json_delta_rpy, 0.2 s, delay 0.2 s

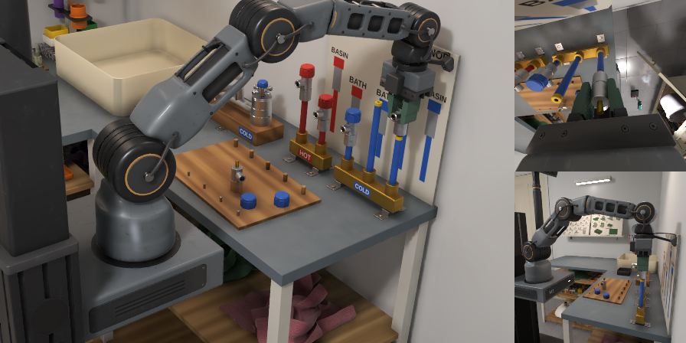R 634 -84 993, 0 1 -100, 1 -100 -1, 24. Base. Camera -546 -1057 1667, 56 67 -48, 79 -62 5

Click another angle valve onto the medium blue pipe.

{"arm": {"position": {"x": -0.1, "y": -0.3, "z": -6.5}, "grip": 0.13}}
